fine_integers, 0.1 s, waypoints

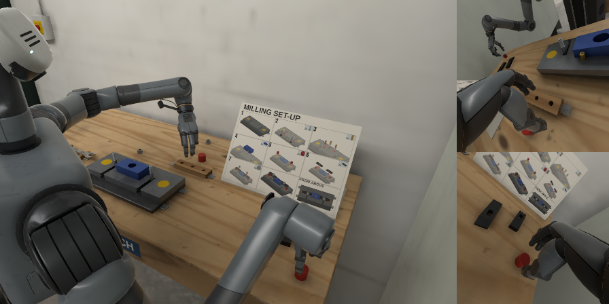R 512 -318 63, 1 0 -100, 93 37 1, 47, tips 17 15 124, 26 78 125, 6 78 124, -13 40 67. L 565 308 81, -1 0 -100, 31 95 -1, 71, tips 17 -3 124, 28 -90 125, 6 -90 125, -13 -41 67. Base. Camera 46 -587 637, 55 68 -49, 78 -63 2
51193,-31799,6314,17596,25950,88,4663,1715,1501,12375,2638,7800,12469,560,7829,12433,-1311,4030,6679,56514,30781,8058,-4882,-30924,98,7099,1704,-296,12357,2755,-9041,12476,560,-9049,12470,-1313,-4056,6667,0,0,0

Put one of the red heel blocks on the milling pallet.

51280,-31802,6310,17483,25982,21,4685,1725,1477,12375,2630,7823,12471,560,7727,12467,-1293,3976,6694,61350,30280,6839,-2730,-31377,16,7179,1712,-232,12360,2771,-9058,12475,560,-9068,12472,-1340,-4080,6520,0,1,-1
